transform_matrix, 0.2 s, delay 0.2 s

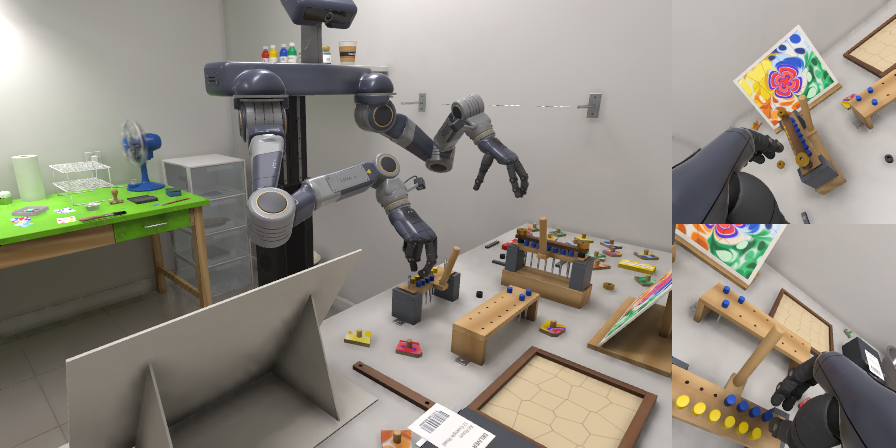R 445 -63 121, 0 0 -100, 99 -15 0, 11, tips 14 35 125, 24 59 125, 7 63 126, -10 43 56, -22 42 51. L 462 270 249, 0 0 -100, -100 0 0, 96, tips 15 12 123, 21 -106 124, 4 -106 125, -13 -107 122, -28 -104 102. Base. Camera 958 -848 509, -67 68 -29, 71 70 -1
right matrix: 0.151 0.989 0.003 0.445 0.989 -0.151 0.002 -0.063 0.002 0.003 -1.000 0.121; gripper: 0.011; thumb: 0.014 0.035 0.125; index: 0.024 0.059 0.125; middle: 0.007 0.063 0.126; ring: -0.010 0.043 0.056; little: -0.022 0.042 0.051
left matrix: 0.000 -1.000 0.000 0.462 -1.000 0.000 -0.004 0.270 0.004 0.000 -1.000 0.249; gripper: 0.096; thumb: 0.015 0.012 0.123; index: 0.021 -0.106 0.124; middle: 0.004 -0.106 0.125; ring: -0.013 -0.107 0.122; little: -0.028 -0.104 0.102
base: 0.000 0.000 0.000

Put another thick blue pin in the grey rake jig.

right matrix: 0.103 0.995 0.003 0.476 0.995 -0.103 0.002 -0.045 0.002 0.003 -1.000 0.191; gripper: 0.014; thumb: 0.015 0.032 0.125; index: 0.024 0.060 0.125; middle: 0.007 0.062 0.125; ring: -0.010 0.041 0.063; little: -0.021 0.039 0.056
